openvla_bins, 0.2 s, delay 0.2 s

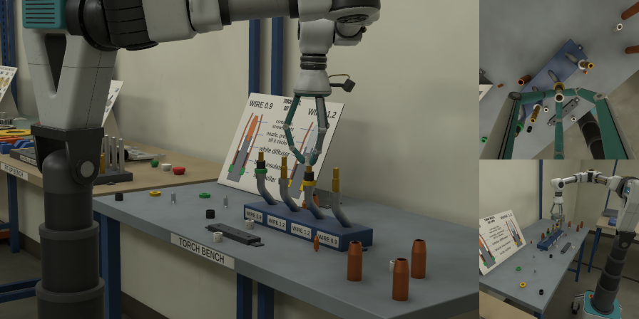R 158 -1 1794, -3 99 15, -64 9 -77, 14, tips 0 -14 199, 12 7 199, -12 6 199. Base. Camera 482, 1 -99 -17

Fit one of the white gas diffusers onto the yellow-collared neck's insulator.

128 132 129 128 128 128 1 128 128 128 128 128 128 128 128 128 128 128 128
